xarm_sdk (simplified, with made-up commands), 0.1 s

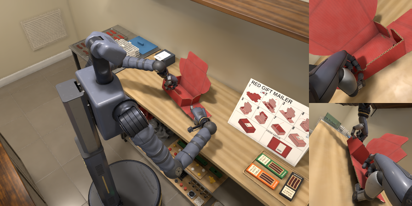R 516 -77 824, 15 54 -83, 22 80 56, 29, tips 16 16 107, 16 77 108, 6 44 74, -10 40 66, -21 39 60. L 505 155 874, -16 0 -99, -99 4 16, 0, tips 17 -36 106, 20 -50 107, 6 -45 64, -10 -42 57, -22 -41 51. Base. Camera -174 -882 1975, 34 63 -70, 86 -51 -5
right.set_servo_cartesian([515.8, -77.2, 823.8, 146.0, -0.1, 164.6])
right.set_gripper_position(257)
right.move_thumb(16.0, 16.3, 106.9)
right.move_index(16.2, 77.2, 107.8)
right.move_middle(6.4, 43.5, 74.3)
right.move_ring(-9.8, 40.1, 66.2)
right.move_little(-21.1, 38.8, 59.6)
left.set_servo_cartesian([505.2, 155.1, 874.2, 171.0, -0.2, -92.3])
left.set_gripper_position(0)
left.move_thumb(17.3, -36.5, 106.4)
left.move_index(19.6, -50.2, 106.9)
left.move_middle(6.4, -45.1, 64.3)
left.move_ring(-10.2, -41.6, 56.5)
left.move_little(-21.6, -41.1, 51.1)
base.move(0.0, 0.0, 0.0)

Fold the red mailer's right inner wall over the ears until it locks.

right.set_servo_cartesian([515.9, -76.4, 823.1, 146.0, 0.0, 164.5])
right.set_gripper_position(261)
right.move_thumb(16.1, 16.3, 106.8)
right.move_middle(6.4, 43.5, 74.0)
right.move_ring(-9.9, 40.2, 65.9)
right.move_little(-20.9, 38.8, 59.7)
left.set_servo_cartesian([497.1, 155.5, 857.5, 175.6, 0.2, -92.4])
left.move_thumb(20.3, -57.1, 91.1)
left.move_index(23.9, -33.3, 93.4)
left.move_middle(6.4, -45.2, 62.7)
left.move_ring(-10.0, -41.4, 56.6)
left.move_little(-21.5, -42.0, 51.3)
